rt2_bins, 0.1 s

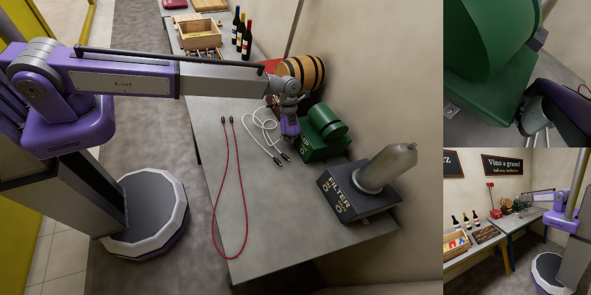R 796 -219 858, 10 20 -98, -10 -97 -21, 8, tips 13 39 120, 22 64 123, 5 60 123, -8 29 65, -17 31 57. Base. Camera 327 -634 1522, 21 55 -80, 94 -34 1

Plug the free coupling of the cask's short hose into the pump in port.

0 126 127 128 128 128 128 255 128 128 128 128 128 128 128 128 128 128 128 128 128 128 128 128 128 128
